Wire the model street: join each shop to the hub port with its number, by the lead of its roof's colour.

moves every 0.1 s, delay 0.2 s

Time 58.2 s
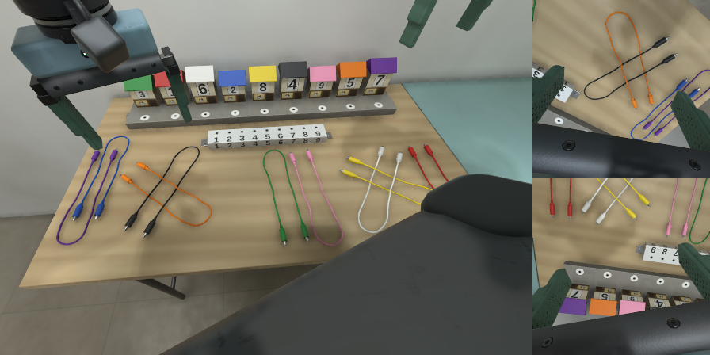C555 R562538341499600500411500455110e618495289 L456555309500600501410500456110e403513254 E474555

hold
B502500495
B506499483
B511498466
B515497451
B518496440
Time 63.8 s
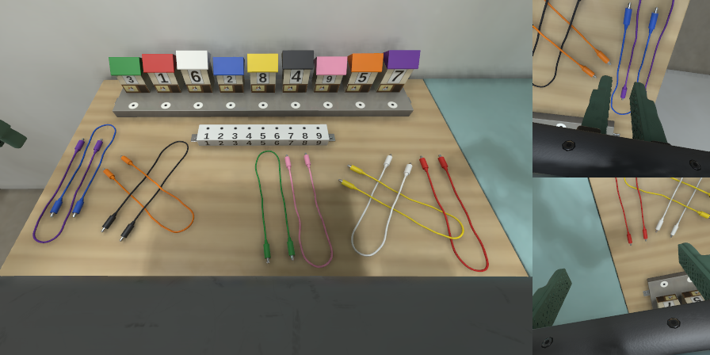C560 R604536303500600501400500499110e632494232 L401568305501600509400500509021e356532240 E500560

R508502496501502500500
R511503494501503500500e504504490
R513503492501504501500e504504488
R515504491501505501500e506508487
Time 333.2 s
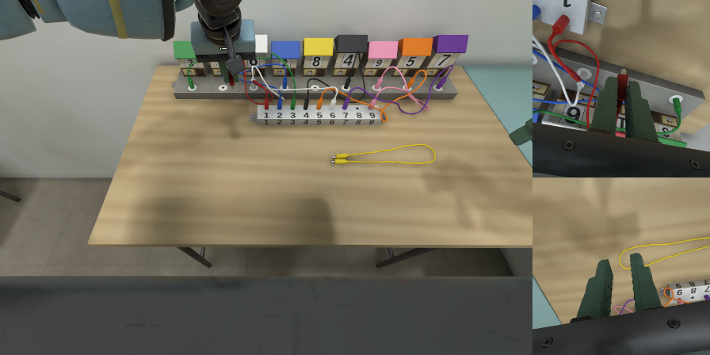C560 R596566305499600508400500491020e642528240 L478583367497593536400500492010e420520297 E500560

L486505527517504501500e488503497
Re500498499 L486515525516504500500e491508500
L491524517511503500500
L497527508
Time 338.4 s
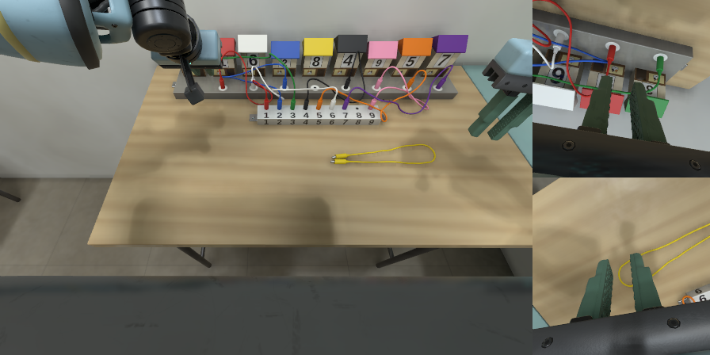C560 R587573313494598481404500529020e632524260 L461576360500581559400500501020e396513286 E500560

R486508512490514504500 L460495464489502500500e464498471
R486508512491515505500 L460496465489502500500e464505470
R486508512491515506500 L460496465489501500500e465513470
R485508513492515507500 L460495464489501501500
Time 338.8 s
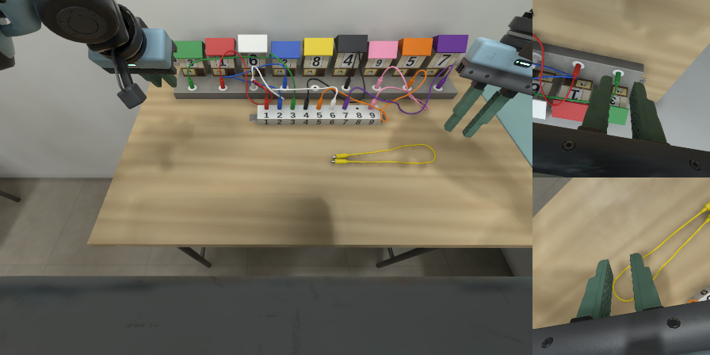C560 R580576318483593469413500549020e627525268 L445573345502588547400500503020e380513274 E500560

R484507513492514507500 L460494464489501501500
R485507513492514507500 L461494464489501500500e473515467
R485508513493515507500 L460495464489502500500e475517466
R485508514493515508500 L460495464489502501500e478518467
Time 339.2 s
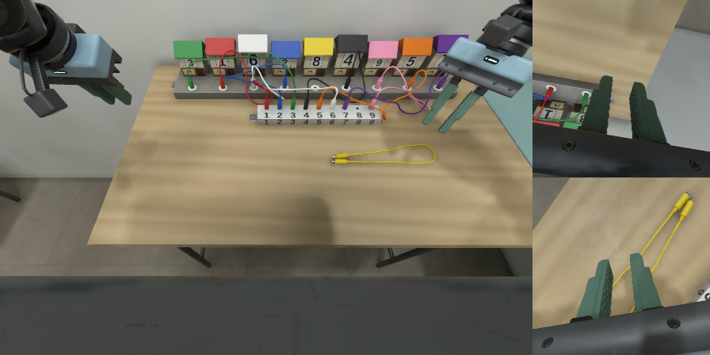C560 R574579323466586462426500567020e623528274 L427571329502595533400500505020e367518259 E500560

R486507514493515509500 L460494464489501501500e482516468
R485508514494515509500 L461495465489501501500
R485511512495515509500 L466494470490501501500
R485515511496514509500 L474495477492501501500
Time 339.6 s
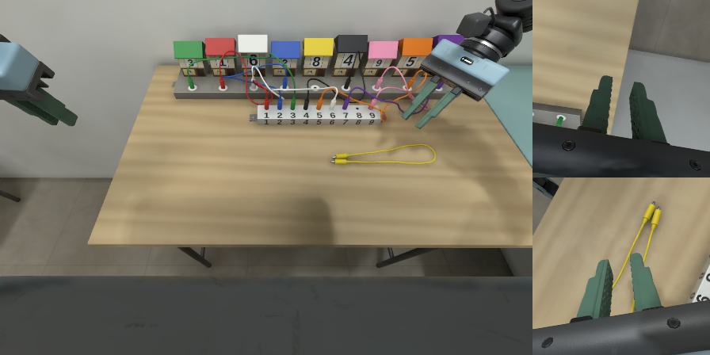C560 R567583329447576463443500582020e620533277 L410568313501598517400500507020e358525245 E500560

R487522507496512508500e501514498 L485498487
R489525502497510507500e503512496
R494517500499506504500e503509497
hold
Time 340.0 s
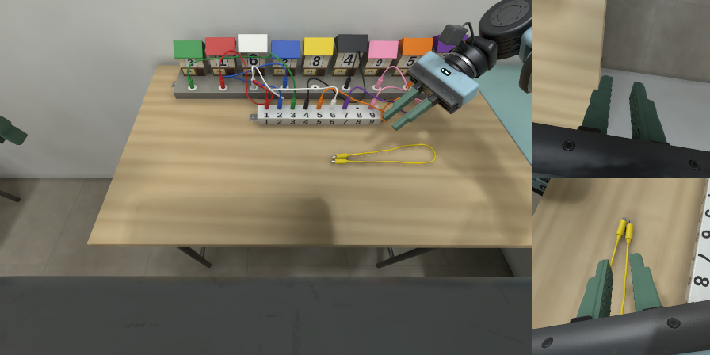C560 R561590333431566470460500592020e621540277 L401567305501600509400500508020e356527239 E500560

hold
hold
R494502497500503500497
R488505495500507500500 L500500500
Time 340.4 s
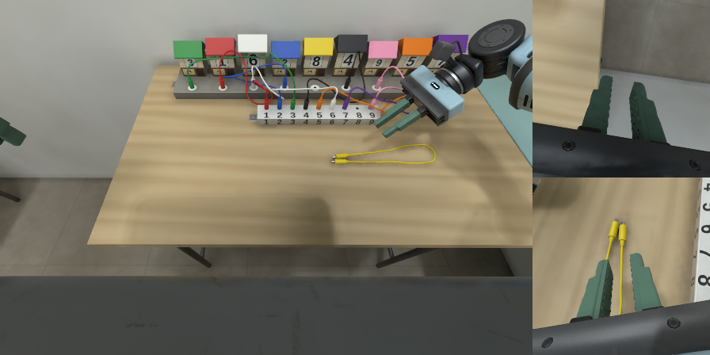C560 R560593333429564472464500593020e621541276 L401567305501600509400500508020e356527240 E500560

R484508493500510500500
R482510493500511500500
R483515493500509500500
R487520495500507500500
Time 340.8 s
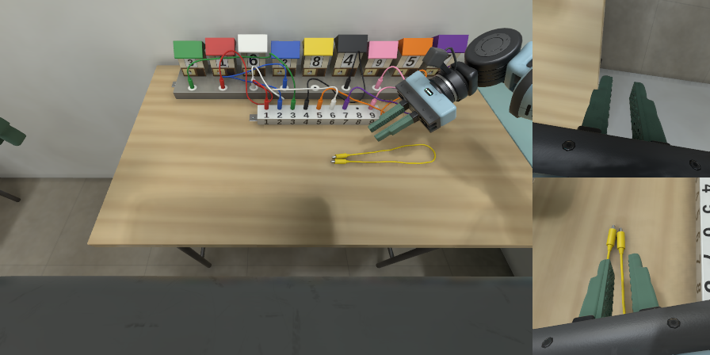C560 R554596331426564480474500597017e625541272 L401567305500600509400500508020e356527240 E500560

R492522497500505500500
R497521499
R499517499
R499512500e496502505
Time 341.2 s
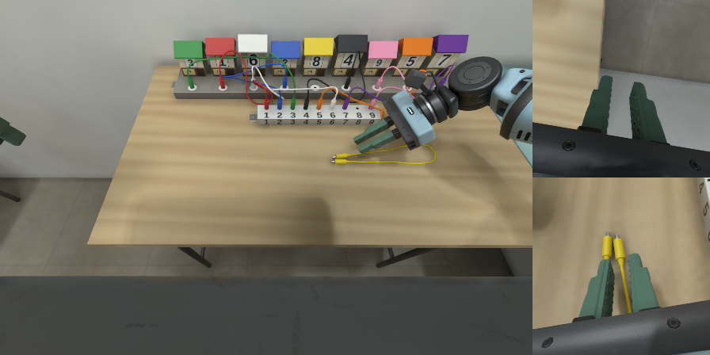C560 R549604329424564487484500599017e625545271 L401567305500600509400500508020e356527240 E500560

R499506500e497499504
hold
hold
hold
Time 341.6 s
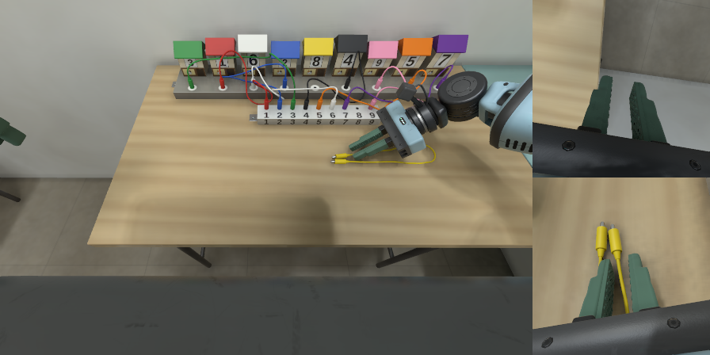C560 R549608329424564487483500599017e625546272 L401567305500600509400500508020e356527240 E500560

R500500498499500500533
R500499496
hold
hold
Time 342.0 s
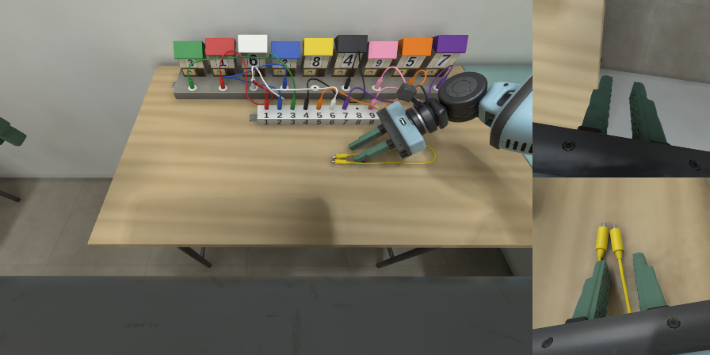C560 R549608328424564487484501599040e625546271 L401567305500600509400500508020e356527240 E500560

hold
hold
R500500500
R500500500500500500467
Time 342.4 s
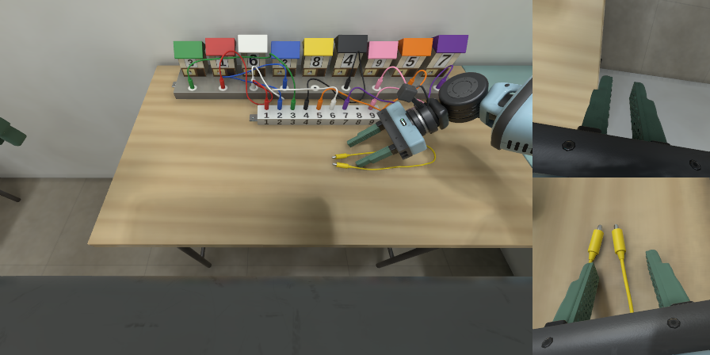C560 R549608328424564487483501599050e625546271 L401567305500600509400500508020e356527240 E500560

R499500500
R497500500
R493500499501499500500
R490500498
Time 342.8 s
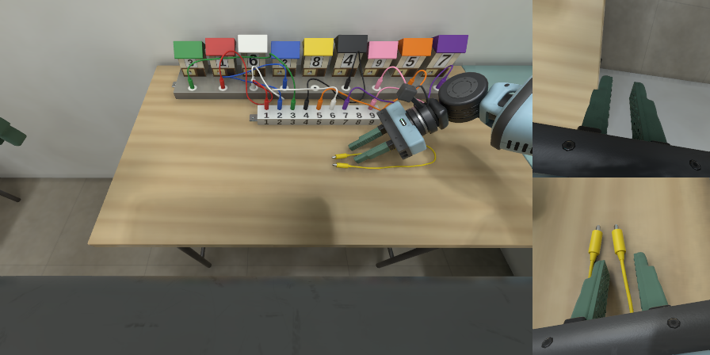C560 R549608328424564487483501599017e625546271 L401567305500600509400500508020e356527240 E500560

R488500498500499499500
R488501499
R491501500500499500500
R494501499
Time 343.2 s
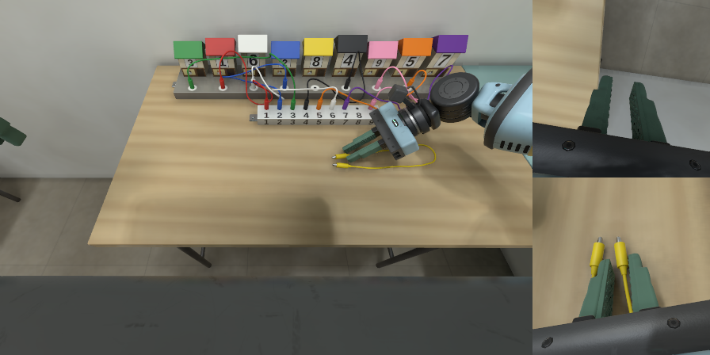C560 R543608327425565486482500598017e623546273 L401567305500600509400500508020e356527240 E500560

hold
hold
hold
R500501500500500500483
hold
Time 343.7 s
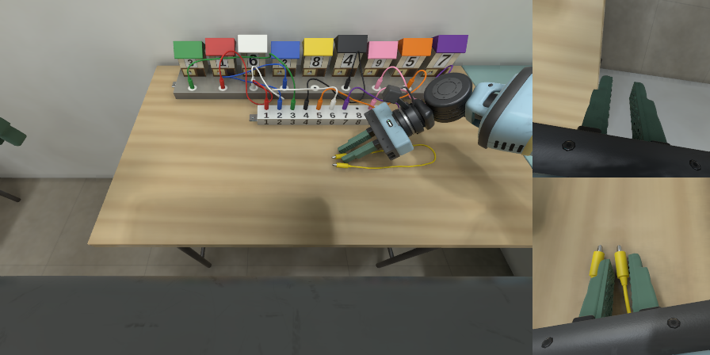C560 R542608327425565486481500598017e623546274 L401567305500600509400500508020e356527240 E500560

hold
hold
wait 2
R500487500
R500472501499499499500
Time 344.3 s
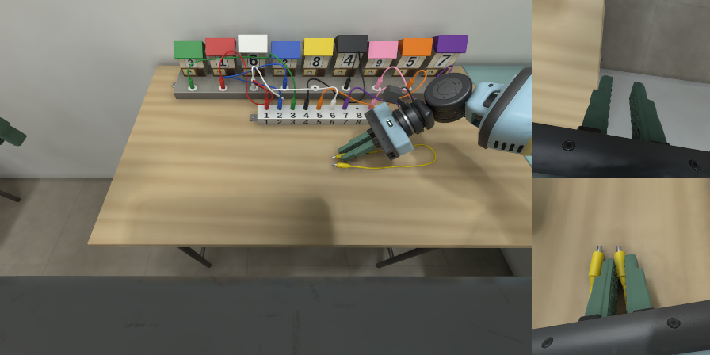C560 R542608327425565486481500598010e623546274 L401567305500600509400500508020e356527240 E500560

R501465503501495495500
R503469504502491490500e492474510
R505480506503489488500
R506490507504488487500
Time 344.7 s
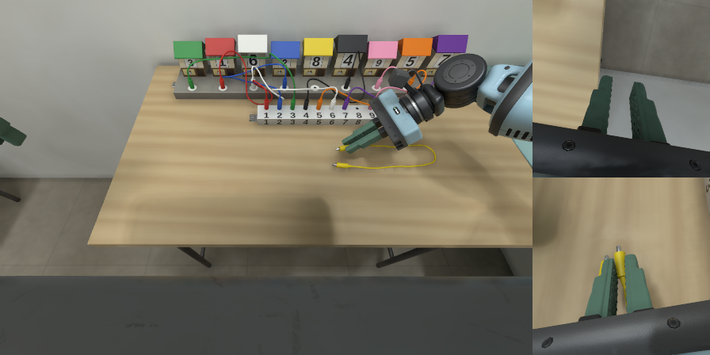C560 R543597328429569483477500597010e622538275 L401567305500600509400500508020e356527240 E500560

R506496507504487487500
R506496507505488487500
R506496507506488488500
R506496508506488488500
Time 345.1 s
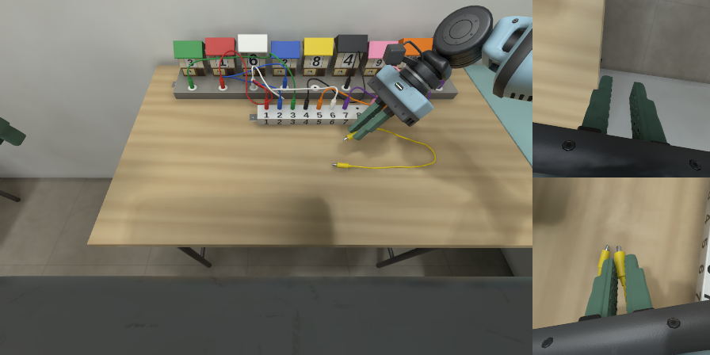C560 R545593331448582476459501591010e616532281 L401567305500600509400500508020e356527240 E500560

R506496508507488488500
R506495508508488488500
R506495508508488489500e487485507
R506495509508488490500
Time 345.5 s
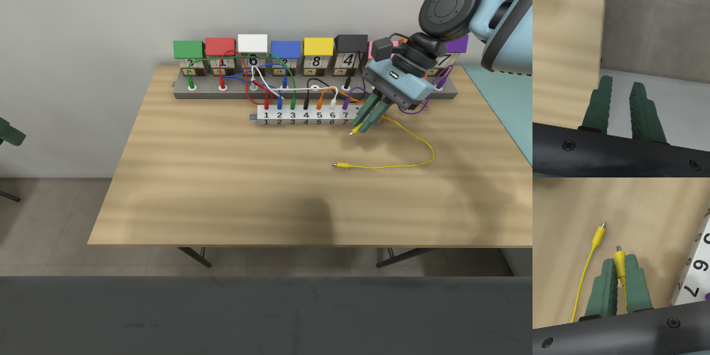C560 R548591334468592478444500583010e610526285 L401567305500600509400500508020e356527240 E500560

R505496509509488490500
R505497509509488490500
R505497510510488490500
R506497510510487491500
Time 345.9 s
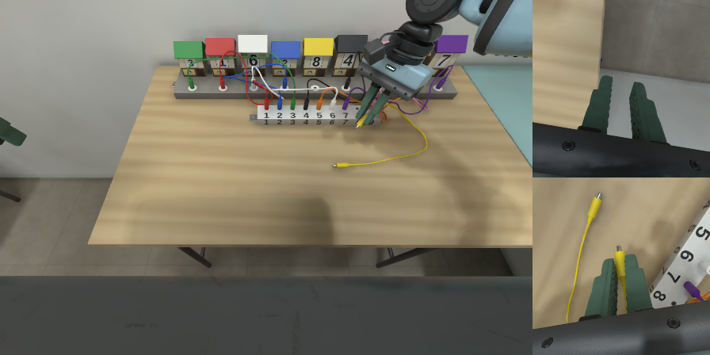C560 R550589338486598486430500571010e606521286 L401567305500600509400500508020e356527240 E500560

R505498510510487492500
R505498510511488492500
R505498510512488492500
R504498510512488493500e501492497
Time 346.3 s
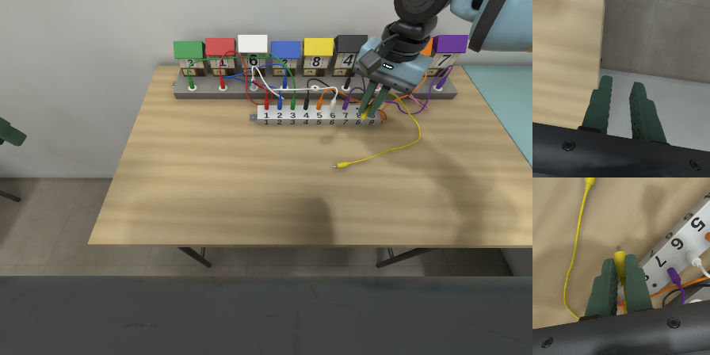C560 R553588342501600500417501556010e604518286 L401567305500600509400500508020e356527240 E500560

R504498511512489494500e501492497
R504498511512488494500e502494497
R504497511512488495500e507496494
R503497511513488496500e507496494
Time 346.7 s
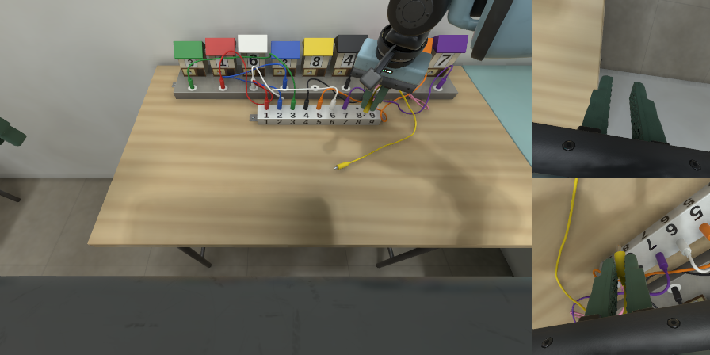C560 R555587347509598520409501541010e605515285 L401567305500600509400500508020e356527240 E500560

R503497511513488496500e508498494
R503497511513488496500e509500494
R502498511513488497500e511502493
R501498511514488498500e511504493
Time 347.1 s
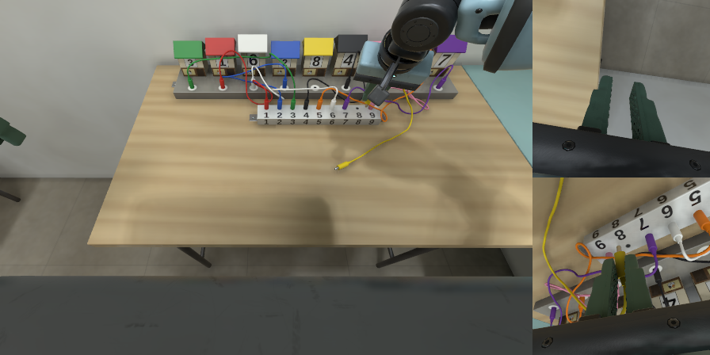C560 R556586352510591540403501524010e609514283 L401567305501600509400500508020e356527240 E500560

R502502512514488499500e512507493
R502506513513489499500
R501516512509492499500
R500524511504496500500
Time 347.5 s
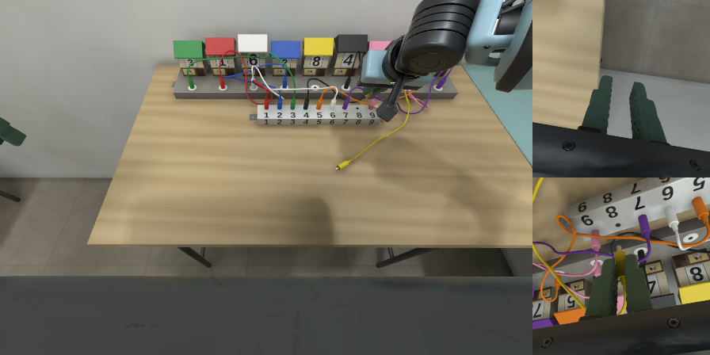C560 R557586357503581559400500506010e613517280 L401567305501600509400500508020e356527240 E500560

R500518507502498500500
hold
hold
hold
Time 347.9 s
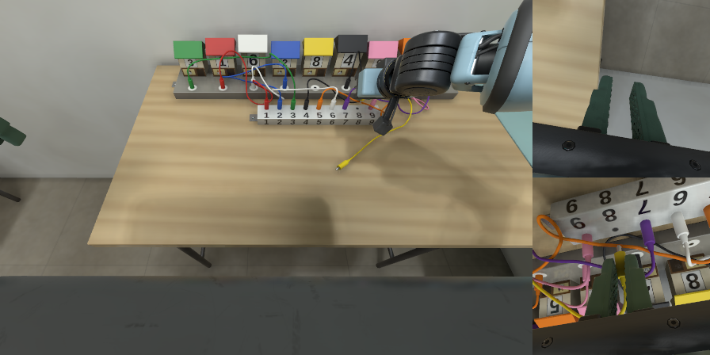C560 R557593361500576565400501499010e613522281 L401567305500600509400500508020e356527239 E500560

R501503501
R501507502
R501509501
R501510501
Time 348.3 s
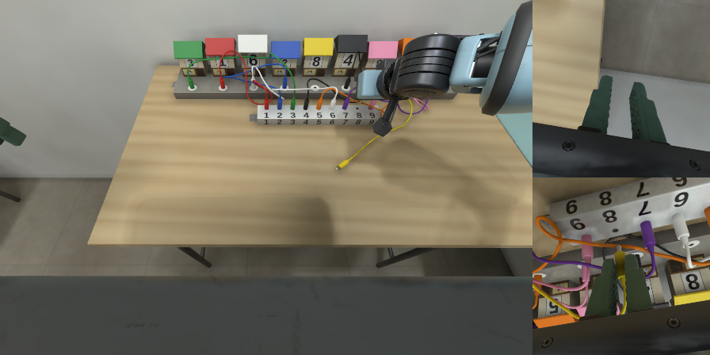C560 R557594361500576565400501499010e613523282 L401567305500600509400500508020e356527240 E500560

R501509501e498502502
R500509500
R500507500
R500507500
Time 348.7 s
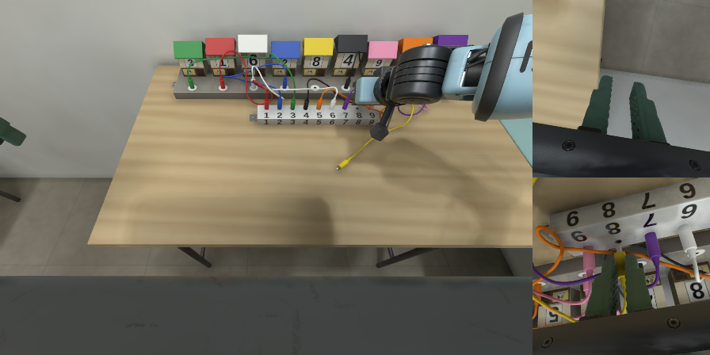C560 R557598361500576565400500499010e613524282 L401567305500600509400500508020e356527240 E500560

R500505500
L500500500
hold
hold
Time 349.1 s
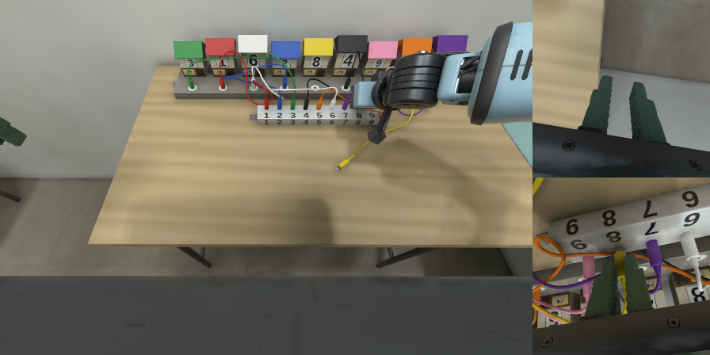C560 R557600362500576565400500500010e612525283 L401567305500600509400500508020e356527240 E500560

R501508500
R501513499
R501516499
R501519499
R501518500
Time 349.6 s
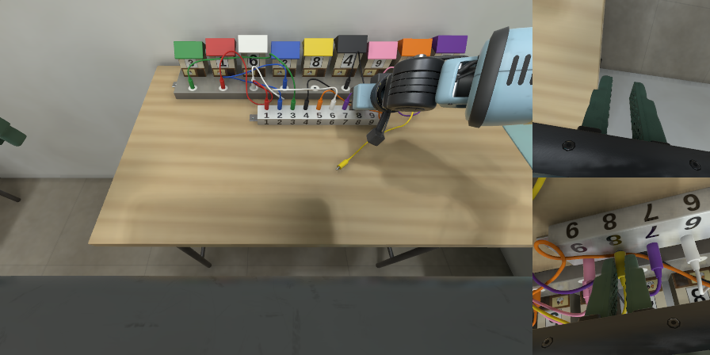C560 R557601362500575566400500499010e613527283 L401567305501600509400500508020e356527240 E500560

R501516499
R501512499
R501508499
R500503499e497495502
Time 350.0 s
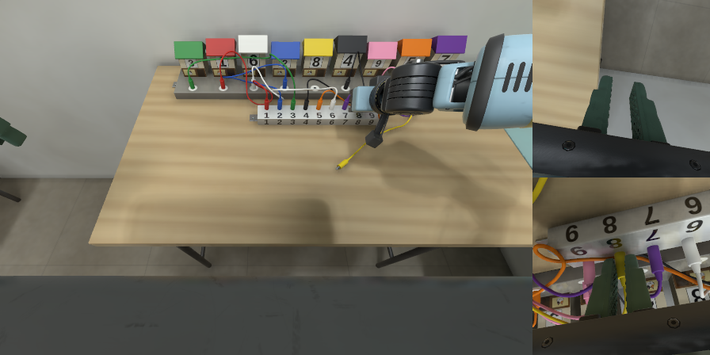C560 R557601362500574567400500500010e613528283 L401567305501600509400500508020e356527240 E500560

R500499499e496492501
R500498499e499495500
R500498499
hold
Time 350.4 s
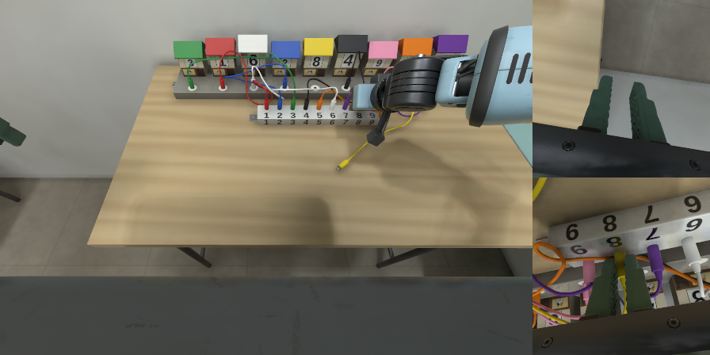C560 R557600361500576565400501499010e612525283 L401567305501600509400500508020e356527239 E500560

hold
R500499499499500500510
hold
hold
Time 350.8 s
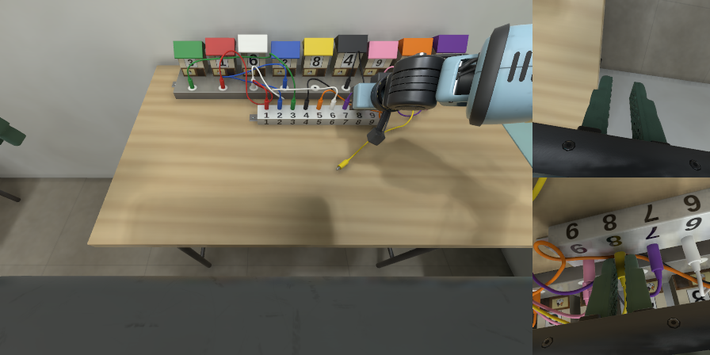C560 R557600361500577564400500499019e612525283 L401567305500600509400500508020e356527240 E500560

hold
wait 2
R501491489
R500481478
R499469474500501501500
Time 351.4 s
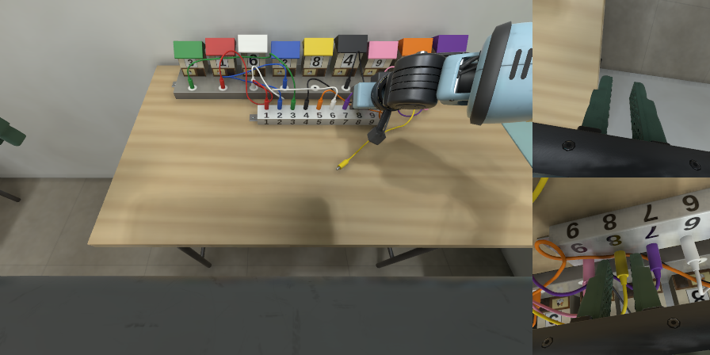C560 R557599359500577564400501499020e613524281 L401567305501600509400500508020e356527239 E500560

R499461474
R500458477497502500500e514487483
R501463482493503500500e506486489
R502478488488506501500
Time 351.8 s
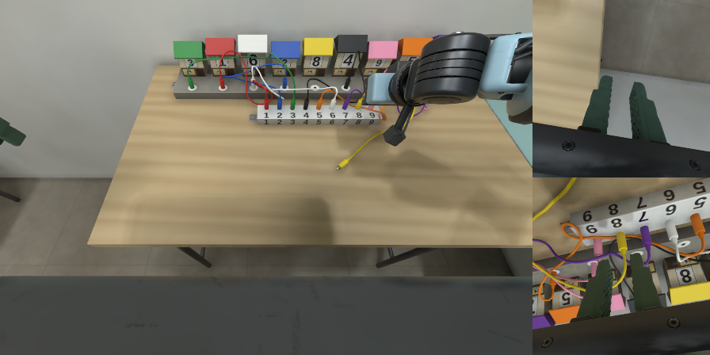C560 R557583348501578563400500501020e620518274 L401567305501600509400500508020e356527240 E500560

R502493493485508501500
R502502496484508501500
R503504496484508502500
R503504496484508503500
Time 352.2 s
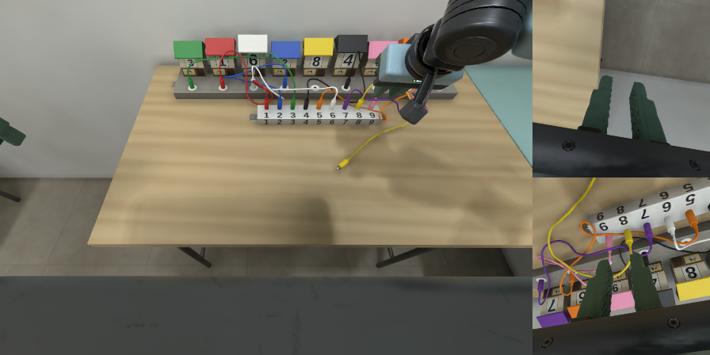C560 R558578344505589546401500511020e617514275 L401567305500600509400500508020e356527239 E500560

R502503496485508503500
R501503496485508503500e490498508
R502502496485508504500
R502502495485508504500
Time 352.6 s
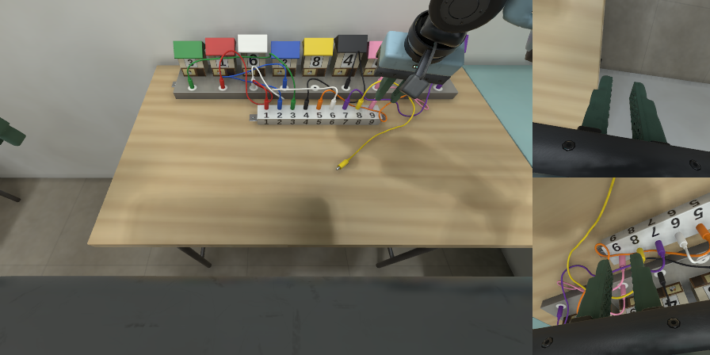C560 R559580342506597523403500523020e613514279 L401567305500600509400500508020e356527240 E500560

R501503495485508505500
R500502496485508505500
R501502496485508505500
R501502496486508506500
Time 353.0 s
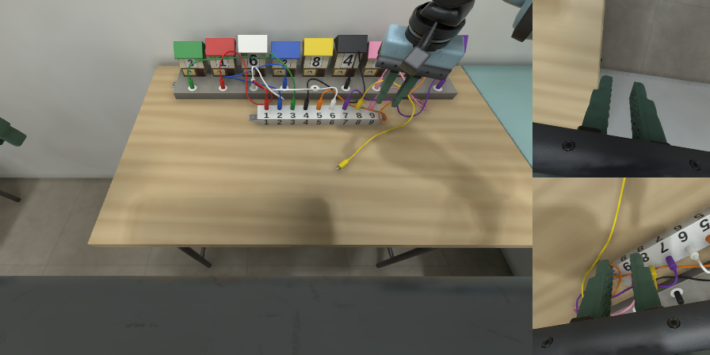C560 R560581340500600500406500535020e610516282 L401567305500600509400500508020e356527240 E500560

R500502496486508507500
R500503496486508507500
R500504496487508507500
R500504496487508508500e496509504
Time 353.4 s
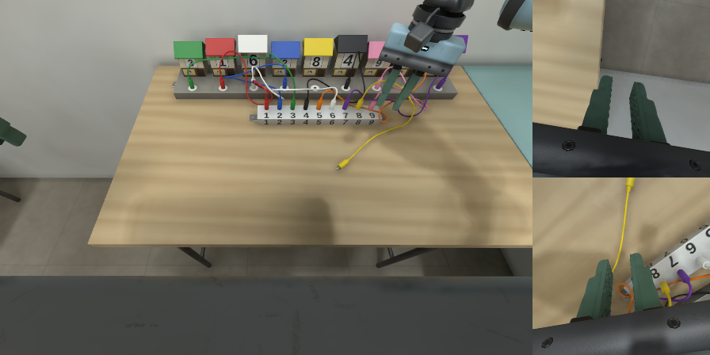C560 R560582339489597479411500546020e607521285 L401567305500600509400500508020e356527240 E500560

R500504496487508508500
R500504497487508508500
R499504498487508509500
R499504498488508510500
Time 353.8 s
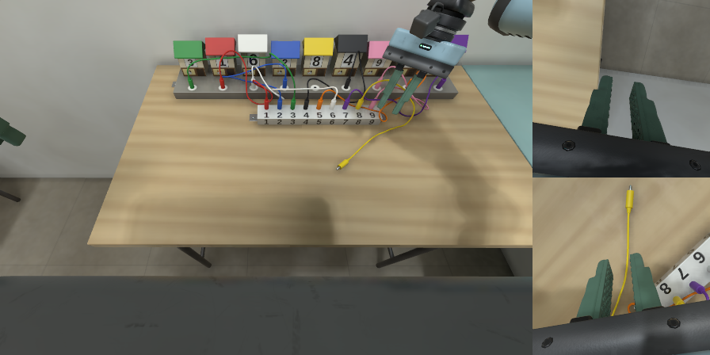C560 R560583337472587460419500558020e605525287 L401567305500600509400500508020e356527240 E500560

R499505497488508510500
R498508496488509510500
R496513496489508510500
R495519495491507509500
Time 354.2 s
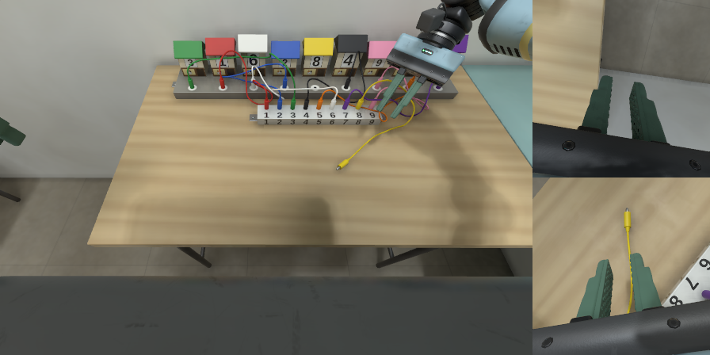C560 R559585336456575451425500567020e604533289 L401567305500600509400500508020e356527240 E500560

R494522495493505507500
R497515496496503503500
hold
R500500500500500500500
